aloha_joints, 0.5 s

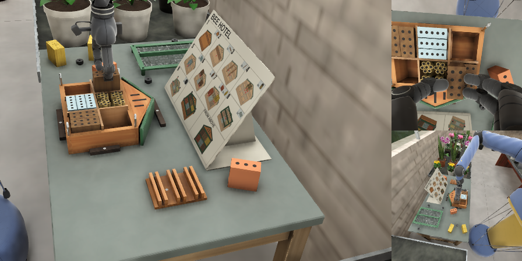R joints 92 55 -118 120 -67 -12 71, 586 -326 121, -1 1 -100, 15 99 0, 28, tips 0 -28 160, 15 23 161, -15 23 161. Torso joints 908. Base. Camera 281 -1409 754, 40 69 -60, 89 -45 7
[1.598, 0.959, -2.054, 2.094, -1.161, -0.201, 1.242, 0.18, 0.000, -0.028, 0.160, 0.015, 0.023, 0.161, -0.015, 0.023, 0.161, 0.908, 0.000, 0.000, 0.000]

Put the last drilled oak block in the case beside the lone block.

[1.581, 0.953, -2.063, 2.078, -1.141, -0.215, 1.230, 0.09, 0.000, -0.010, 0.148, 0.015, 0.009, 0.154, -0.015, 0.008, 0.154, 0.909, 0.000, 0.000, 0.000]
